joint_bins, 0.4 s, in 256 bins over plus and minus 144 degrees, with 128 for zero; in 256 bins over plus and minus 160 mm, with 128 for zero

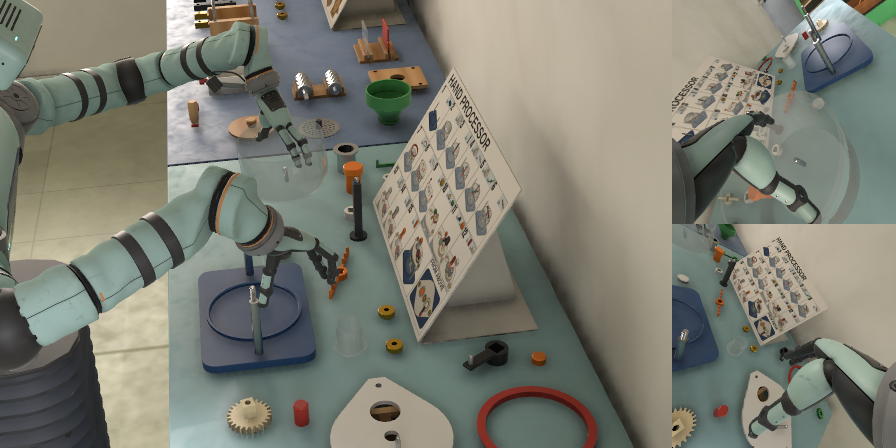R joints 100 99 -67 102 128 -76 25, 541 -348 231, 0 0 -100, 91 42 0, 81, tips 13 -10 103, 18 89 104, 3 89 105. L joints 66 61 -26 94 120 -98 9, 575 224 116, -2 4 -100, -49 87 4, 81, tips 12 20 96, 18 -110 90, 3 -120 87. Torso joints 155. Base. Camera 444 -1502 1082, 11 83 -55, 99 -16 -4

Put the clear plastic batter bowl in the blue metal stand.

128 128 128 128 128 128 128 255 128 128 128 128 128 128 128 128 128 132 133 127 140 132 128 141 255 128 128 128 128 128 128 128 128 128 128 128 128 128
